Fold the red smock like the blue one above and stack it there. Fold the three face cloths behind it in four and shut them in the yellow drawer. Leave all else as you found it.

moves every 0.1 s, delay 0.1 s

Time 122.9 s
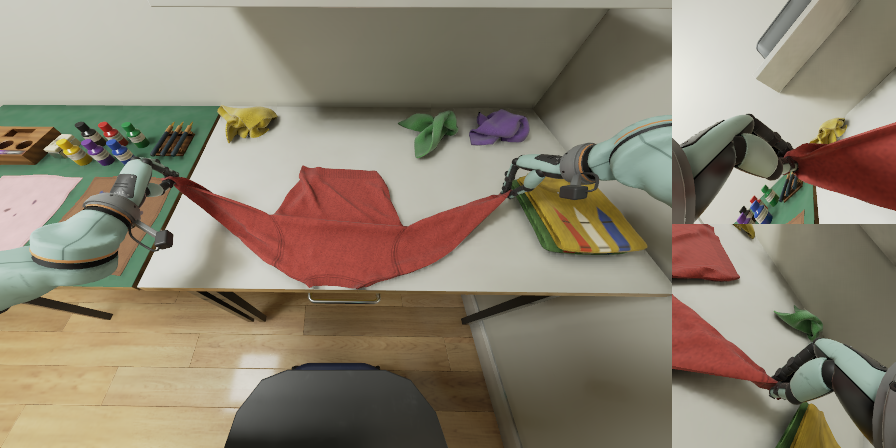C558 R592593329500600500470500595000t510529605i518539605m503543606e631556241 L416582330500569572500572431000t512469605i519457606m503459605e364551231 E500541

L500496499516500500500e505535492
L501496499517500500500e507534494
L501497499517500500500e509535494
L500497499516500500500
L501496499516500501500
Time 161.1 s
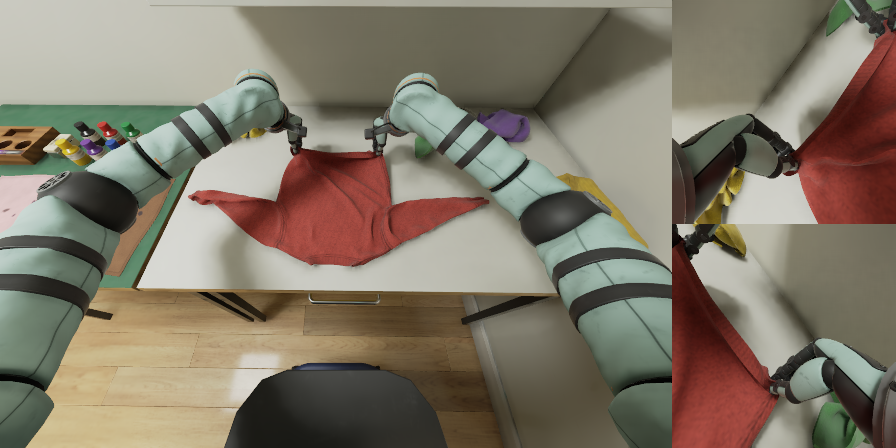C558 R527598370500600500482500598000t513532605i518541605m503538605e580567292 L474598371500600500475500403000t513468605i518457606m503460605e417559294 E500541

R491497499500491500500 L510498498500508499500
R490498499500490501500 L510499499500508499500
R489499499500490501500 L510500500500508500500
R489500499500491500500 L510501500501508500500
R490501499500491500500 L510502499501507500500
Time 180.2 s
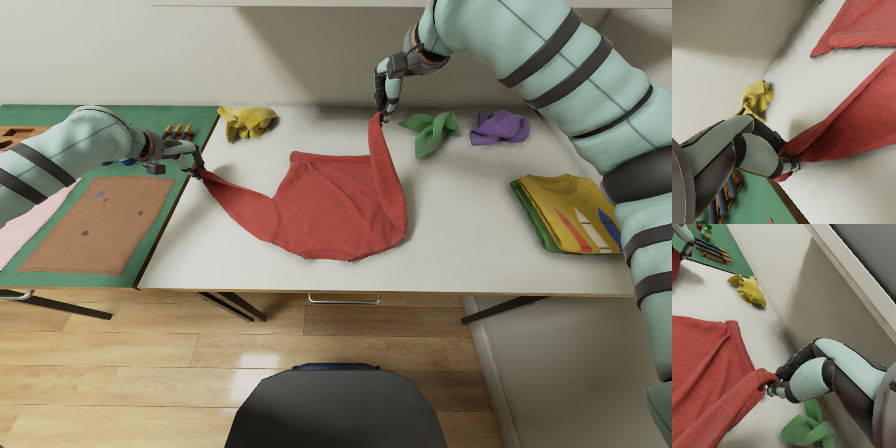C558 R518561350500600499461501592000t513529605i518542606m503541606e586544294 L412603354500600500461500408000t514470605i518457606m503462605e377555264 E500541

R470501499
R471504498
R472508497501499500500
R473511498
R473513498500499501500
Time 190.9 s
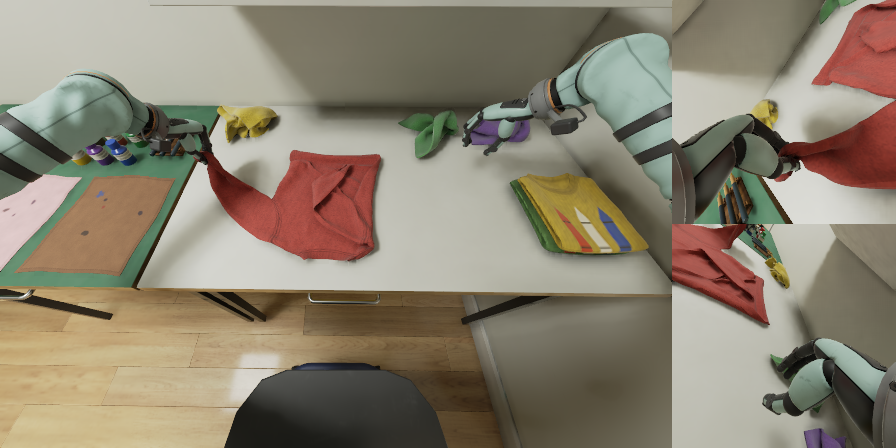C558 R578582353500600500428500570033t513516604i517562606m503562605e616556270 L424589353500600500461500408000t514470605i518457606m503462605e378550267 E500541

L522475498
L523476498
L524478498
L525480498
L526480498
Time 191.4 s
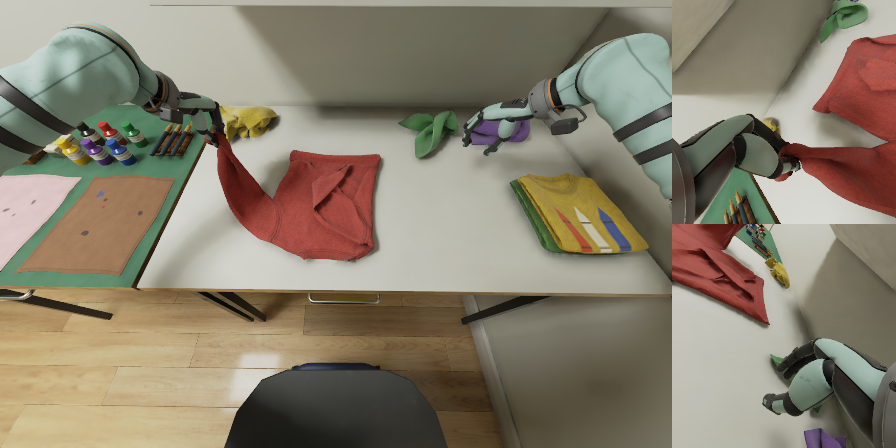C558 R578582353500600500428500570033t513516604i517562606m503562605e616556270 L437576353500600500461500408000t514470605i518457606m503462605e382545273 E500541

L527480498
L527481499
L526482499
L527482498
L527483498
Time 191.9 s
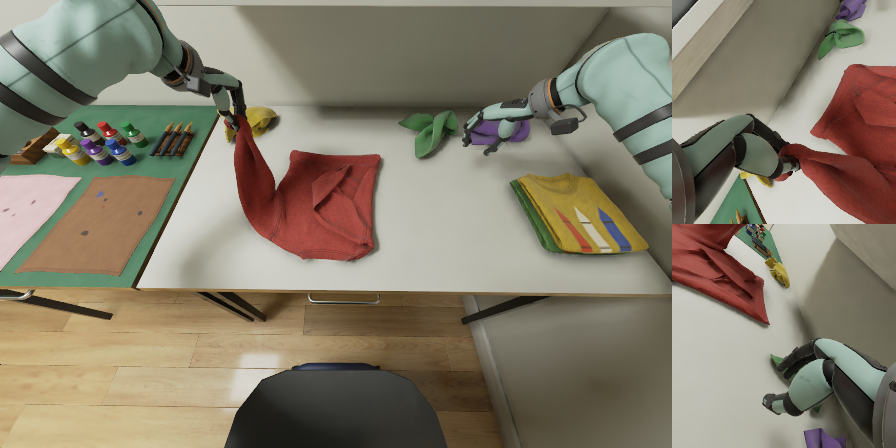C558 R578582353500600500428500570033t513516604i517562606m503562605e616556270 L452567352500600500461500408000t514470605i518457606m503462605e390541280 E500541

L528485498
L529488498
L530492498
L530495498
L531498498
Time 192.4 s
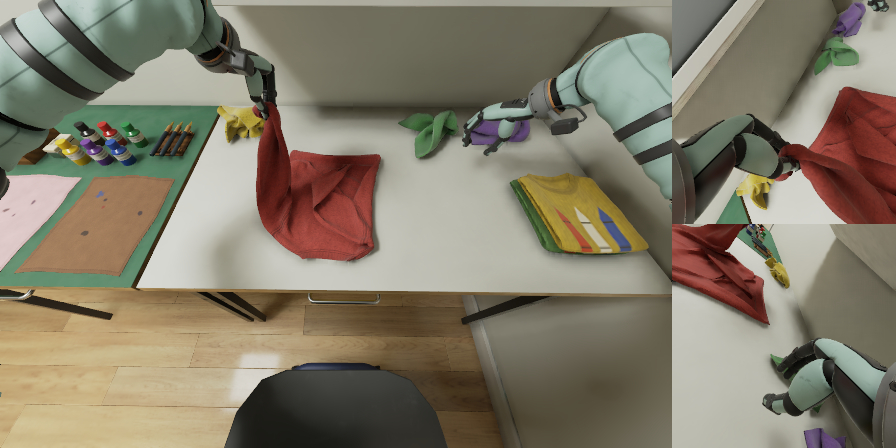C558 R578582353500600500428500570033t513516604i517562606m503562605e616556270 L469561352500600499461499408000t514470605i518457606m503462605e400537288 E500541

L531499498
L531498498
L531500498
L530502498
L529505498
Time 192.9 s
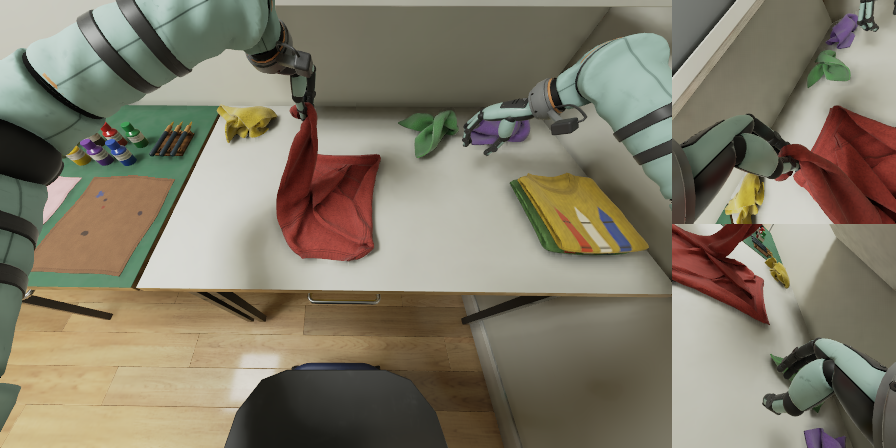C558 R578582353500600500428500570033t513516604i517562606m503562605e616556270 L486561351500600499461499408000t514470605i518457606m503462605e413536294 E500541

L528508498
L527511498501501500500
L526514498
L526515498500501499500
L526516498500501499500
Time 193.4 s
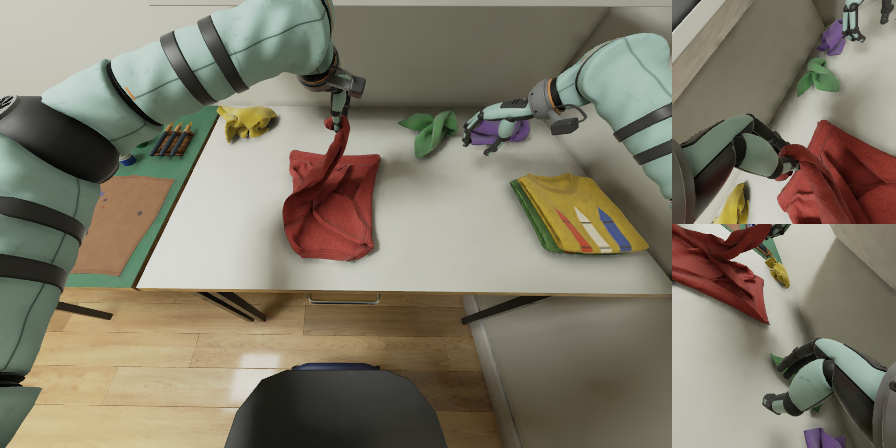C558 R578582353500600500428500570033t513516604i517562606m503562605e616556270 L502568351500600500460499408000t514470605i518457606m503462605e425538298 E500541

L526516498
L526515498501501500500
L525515498501502500500
L524515498
L523514498500501499500
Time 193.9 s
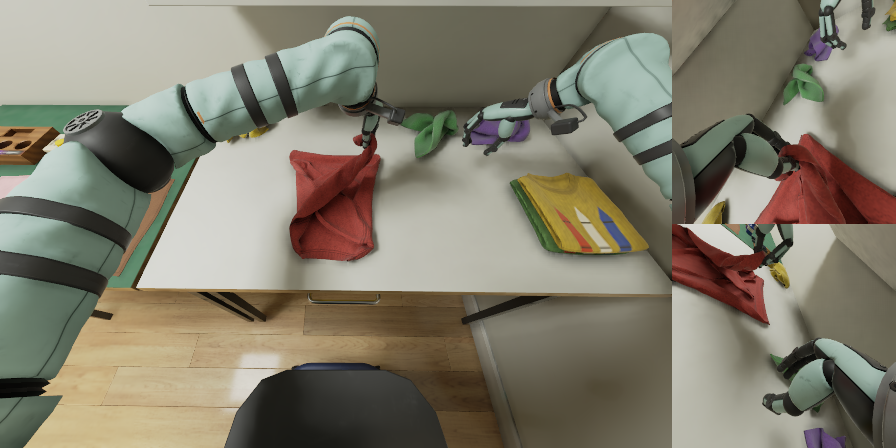C558 R578582353500600500428500570033t513516604i517562606m503562605e615556270 L517578351499600500458499409000t514470605i518457606m503462605e438543300 E500541

L519511498
L515508499
L509504499
hold
hold
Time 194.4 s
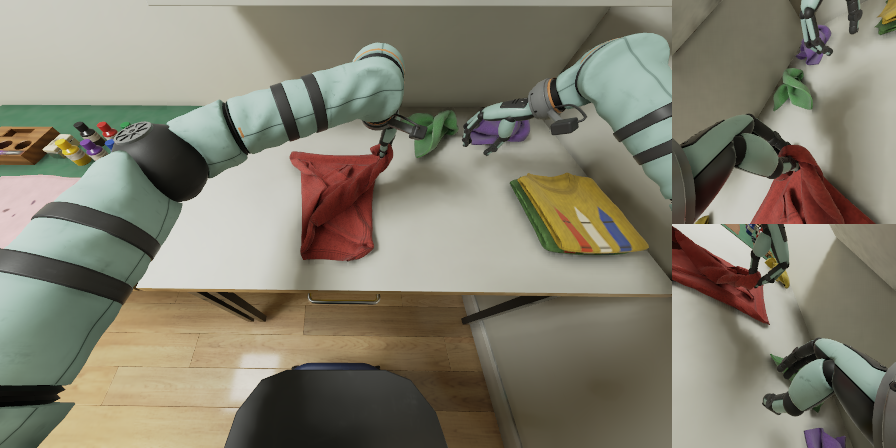C558 R578582353500600500428500570033t513516604i517562606m503562605e615556270 L526583351500600499457499410000t514470605i518457606m503462605e447546299 E500541

L498498498
hold
hold
hold
L493500500500502500500
L487501501500504500500
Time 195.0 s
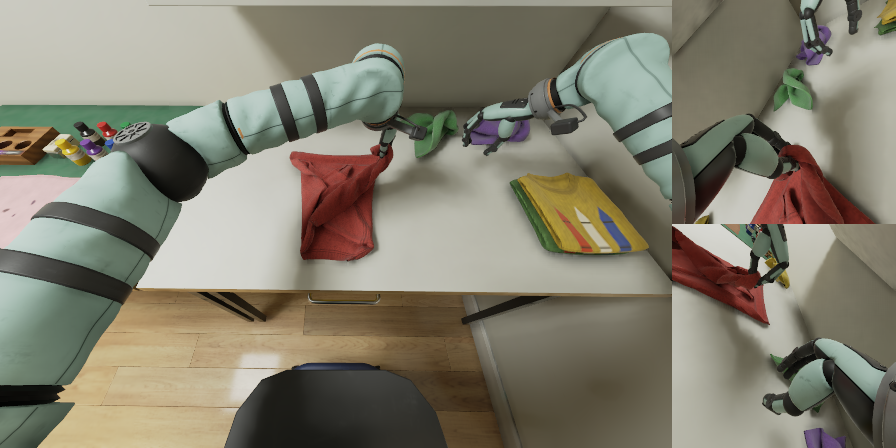C558 R578582353500600500428500570033t513516604i517562606m503562605e615556270 L526583350500600500457500410000t514470605i518457606m503462605e447546299 E500541

L484502502500505500500i496529482
L482503503501506500500
L481503503501507500500
L479504504500507500500
L479503506500507500500
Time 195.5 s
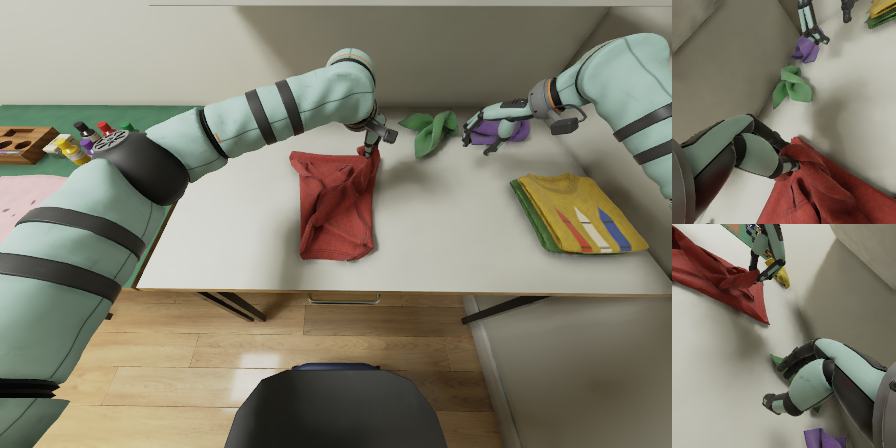C558 R578582353500600500428500570033t513516604i517562606m503562605e615556270 L516586353500600501447500415000t514469605i518457606m503463605e436550299 E500541

L479503506499507500500
L480503506499508500500
L480503507500508500500
L480503507500507500500
L481506506500506500500
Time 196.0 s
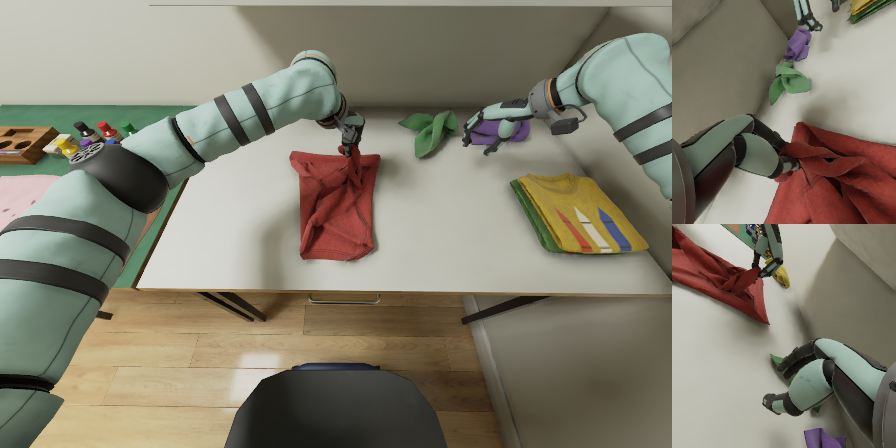C558 R578582353500600500428500570033t513516604i517562606m503562605e615556270 L505588357500600500435500424000t514469605i518456606m504463605e428553298 E500541

L483508505500505500500
L485511505500505500500
L486513505500504500500
L486515504500503500500
L487513504501503500500
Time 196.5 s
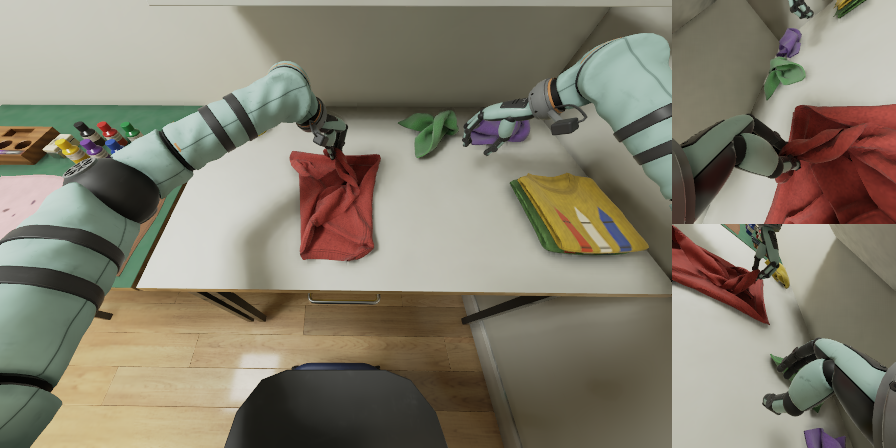C558 R578582353500600500428500570033t513516604i517562606m503562605e616556270 L498594360500600500429500430000t515469605i518456606m504463604e425557297 E500541

L488513503500503500500
L490511503500503500500
L491509502
L494504501500501500500
hold
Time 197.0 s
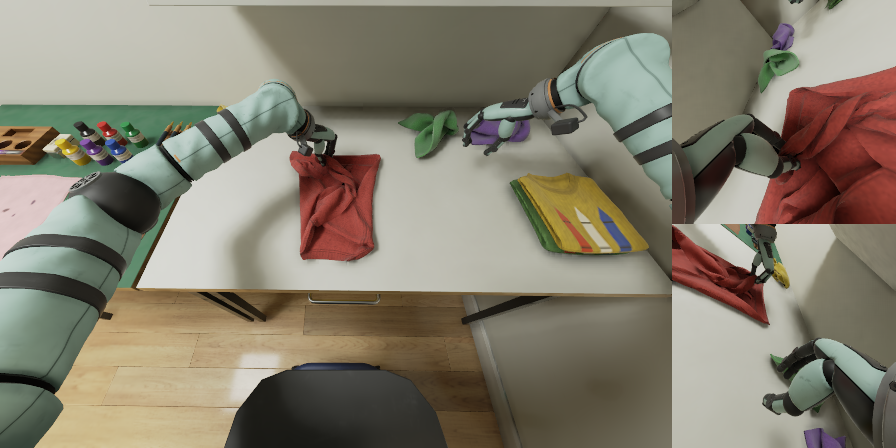C558 R578582352500600500428500570033t513516604i517562606m503562605e616556270 L492602363500600500425500434000t515469605i518456606m504464604e423562295 E500541

hold
L500498498
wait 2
L499492497
L498484495
L498477493500499500500
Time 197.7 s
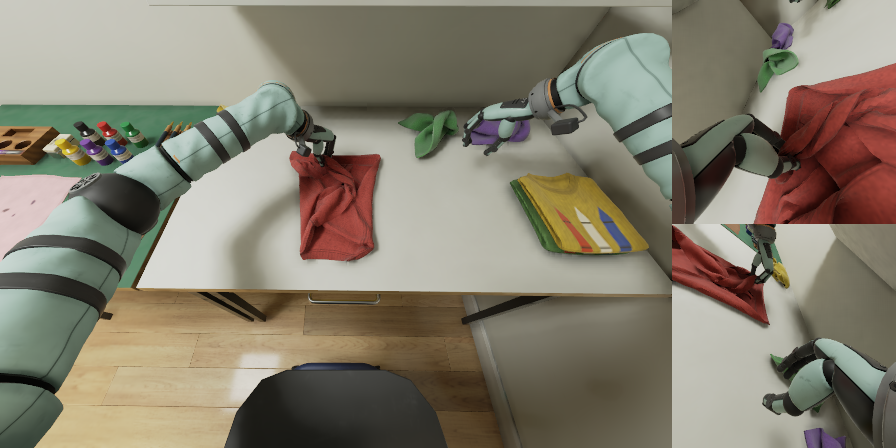C558 R578582352500600500428500570033t513516604i517562606m503562605e616556270 L492601363500600500425500434000t515469605i518456606m504464604e423561295 E500541

L499473492500498500500e495484502
L498470492500498500500
L497468491500498500500
L496468490500497500500
L496469489500497500500
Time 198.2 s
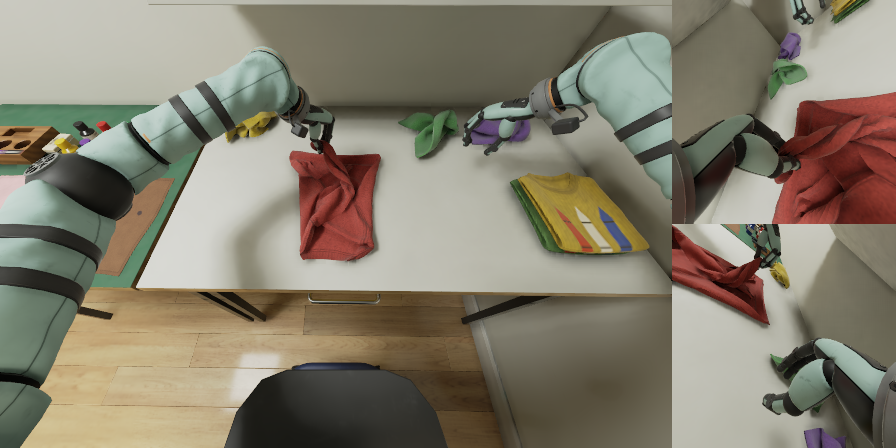C558 R578582352500600500428500570033t513516604i517562606m503562605e616556269 L491587359500600500427500432000t515469605i518456606m504464604e418553296 E500541

L494469487500495500500
L492470486500493500500
L491471486500492500500
L490471485499492500500
L490472485499492500500
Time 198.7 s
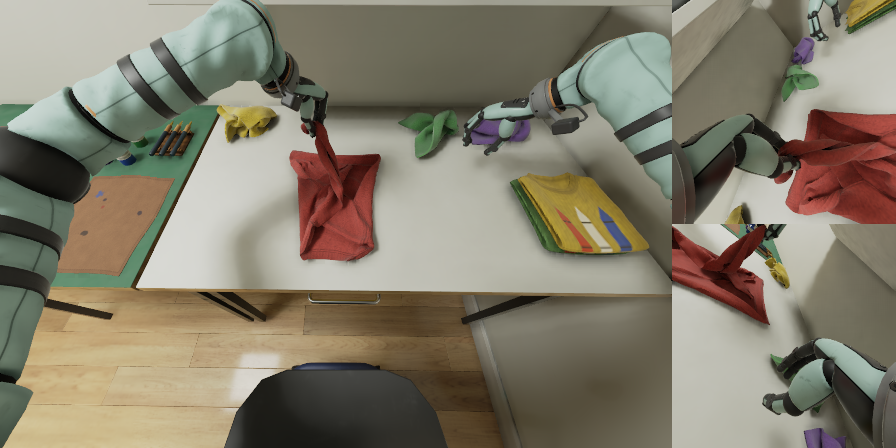C558 R578582352500600500428500570033t513516604i517562606m503562605e616556270 L488570353500600501435501424000t515469605i518456606m504464604e412543294 E500541

L490472485500492500500
L490472485500492500500
L491473486499492500500
L492477488499494500500
L493480489500495500500
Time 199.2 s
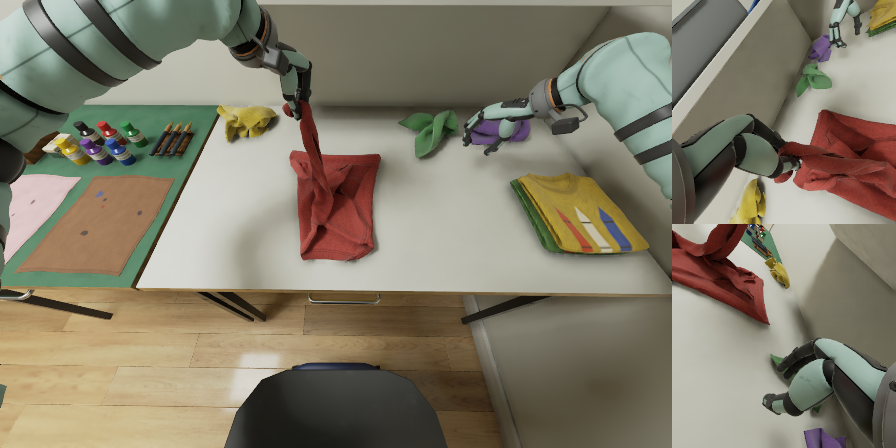C558 R578582352500600500428500570033t513516604i517562606m503562605e616556270 L483556345500600501448501415000t515469605i518456606m504464604e407532291 E500541

L495486493
hold
hold
L499499499
hold
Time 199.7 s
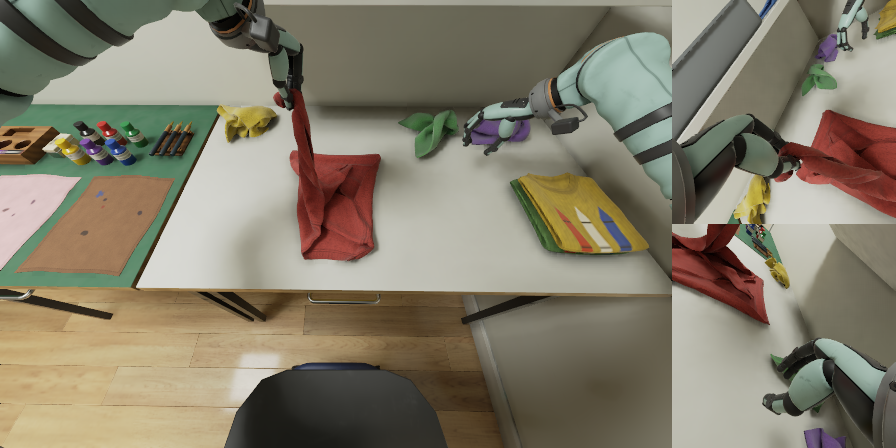C558 R578582352500600500428500570033t513516604i517562606m503562605e616556270 L481551342500600501452501412000t515469605i518456606m504464604e405528289 E500541

hold
hold
hold
hold
L497498498500496500500
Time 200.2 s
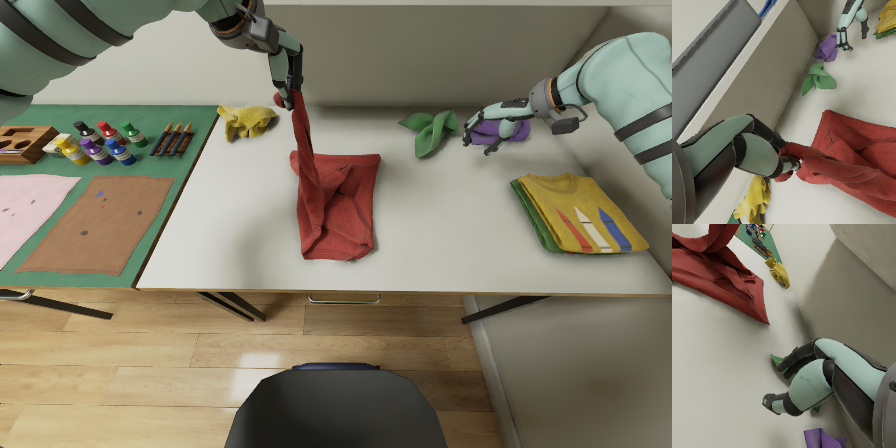C558 R578582352500600500428500570033t513516604i517562606m503562605e616556270 L481551342500600501452501412000t515469605i518456606m504464604e405528289 E500541

L496498497500491500500
L496498496500487500500
L496499496500484500500
L496498496500483500500
L495498495500483500500
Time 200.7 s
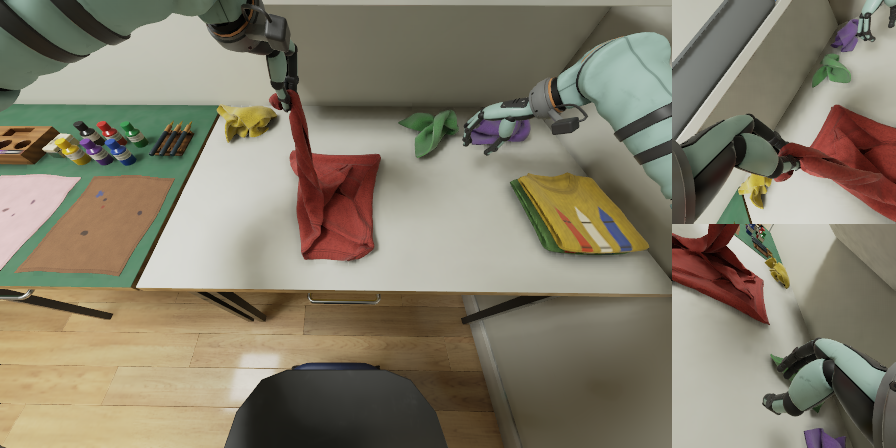C558 R578582352500600500428500570033t513516604i517562606m503562605e616556270 L479551341500600501469501405000t514469605i518456606m504464604e405525289 E500541

L495499495500483500500
L495499496499482500500
L495498496499482500500
L495498495500483501500
L495499495500483501500
